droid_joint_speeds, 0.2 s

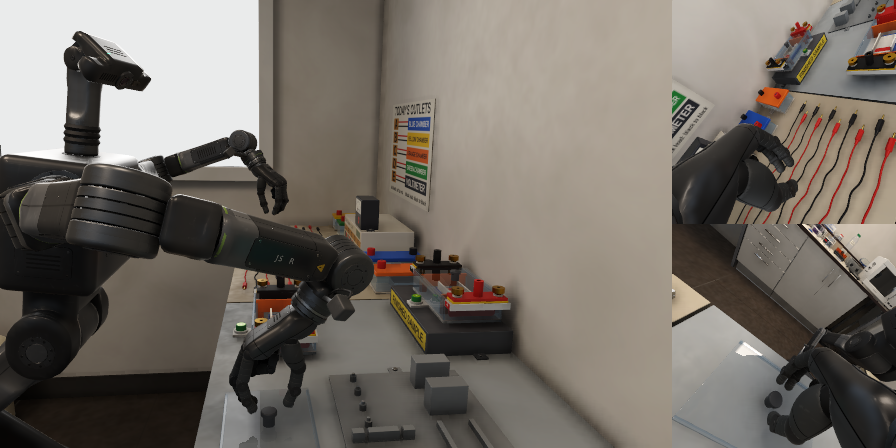R joints 113 55 -124 85 116 -105 -157, 406 -393 52, 0 0 -100, -100 -3 0, 36, tips 15 21 124, 24 72 125, 6 72 125, -10 40 66, -21 39 59. L joints 133 94 -107 109 103 -73 -14, 408 427 193, 0 0 -100, -86 50 0, 16, tips 15 -31 125, 24 -62 126, 6 -62 125, -10 -41 66, -21 -39 59. Torso joints 219. Base. Camera 405 -1056 442, 13 97 -19, 99 -13 3

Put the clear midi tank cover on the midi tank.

[-0.11, -0.02, 0.00, -0.01, -0.04, 0.10, -0.01, 0.74, -0.001, 0.042, 0.001, 0.001, -0.038, 0.001, 0.000, -0.040, 0.000, 0.000, 0.000, 0.000, 0.000, 0.000, 0.000, 0.00, 0.00, 0.00, 0.00, 0.00, 0.00, 0.00, 0.84, 0.000, 0.000, 0.000, 0.000, 0.000, 0.000, 0.000, 0.000, 0.000, 0.000, 0.000, 0.000, 0.000, 0.000, 0.000, 0.000, 0.000, 0.000, 0.00]
